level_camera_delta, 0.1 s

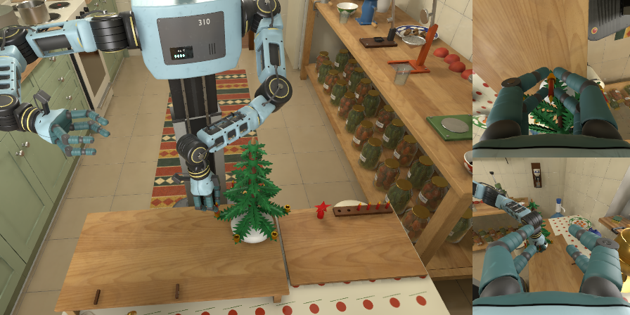R -341 469 601, 96 21 -17, -18 0 -98, 50, tips 19 -33 131, 19 33 131, -19 33 131, -19 -33 131. L -96 771 637, 14 99 -4, 20 1 98, 5, tips 19 10 131, 19 -10 131, -19 -11 131, -19 11 131. Base. Camera 948, -2 67 74, 100 2 0

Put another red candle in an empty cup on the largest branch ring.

R500500500i500500500m500499499r500500500 L499511500t500500500i500500500m500506498r500494498 B500500500
